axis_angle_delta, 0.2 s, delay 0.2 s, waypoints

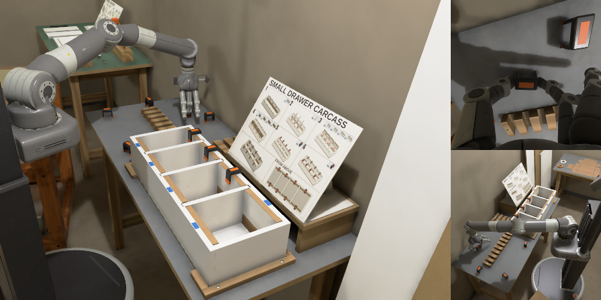R 788 102 39, -1 -2 -100, -55 -83 2, 37, tips 0 -31 175, 30 116 164, 0 29 177, -30 116 164. Base. Camera -378 -1221 835, 64 58 -50, 69 -72 5

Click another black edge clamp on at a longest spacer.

position: -0.7 -2.1 5.0; gripper: 2.3; thumb: 0.0 2.8 -1.1; index: 0.0 -1.2 0.8; middle: 0.0 -4.1 -1.8; ring: 0.0 -1.3 0.9
base: -0.1 0.0 0.0
